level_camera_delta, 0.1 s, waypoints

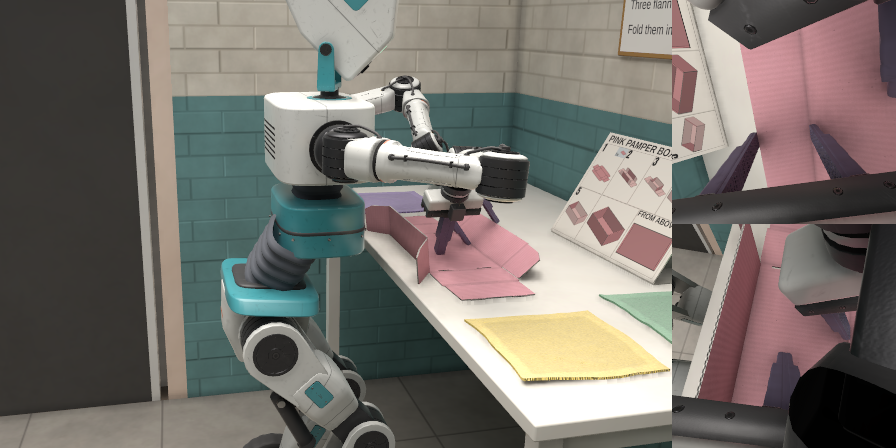R 255 518 1639, -9 90 42, 98 0 22, 0. L 367 495 1730, 57 81 13, -79 59 -18, 79. Base. Camera 536, 0 27 96, 100 -1 0

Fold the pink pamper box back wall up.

R499505500499500500501 L500509500499500508497 B500500500
